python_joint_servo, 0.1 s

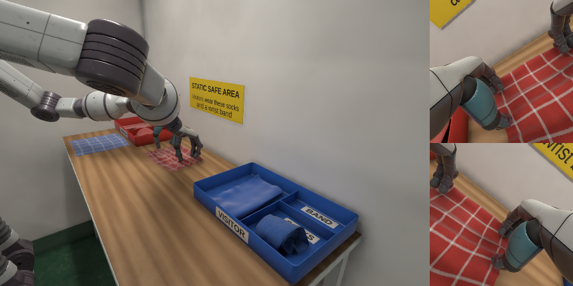R joints 81 36 -107 90 36 -46 75, 738 -115 40, 0 0 -100, 99 13 0, 49, tips 21 23 153, 29 93 154, 6 93 154. L joints 42 25 -49 91 15 -73 49, 726 81 42, 0 0 -100, -100 -4 0, 58, tips 21 -19 153, 30 -97 155, 6 -97 154. Torso joints 570. Base. Camera 262 -967 477, 56 75 -36, 80 -59 1
right.servo_j([1.407, 0.636, -1.863, 1.564, 0.624, -0.809, 1.303])
right.gripper.move(0.049)
right.move_thumb(0.021, 0.023, 0.153)
right.move_index(0.029, 0.093, 0.154)
right.move_middle(0.006, 0.093, 0.154)
left.servo_j([0.732, 0.438, -0.863, 1.593, 0.256, -1.268, 0.863])
left.gripper.move(0.058)
left.move_thumb(0.021, -0.019, 0.153)
left.move_index(0.030, -0.097, 0.155)
left.move_middle(0.006, -0.097, 0.154)
torso.move(0.570)
base.move(0.000, 0.000, 0.000)

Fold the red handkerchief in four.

right.servo_j([1.410, 0.622, -1.859, 1.534, 0.645, -0.799, 1.283])
right.gripper.move(0.050)
right.move_thumb(0.022, 0.023, 0.153)
right.move_index(0.029, 0.094, 0.154)
left.servo_j([0.746, 0.428, -0.859, 1.562, 0.264, -1.256, 0.849])
left.move_middle(0.006, -0.098, 0.155)
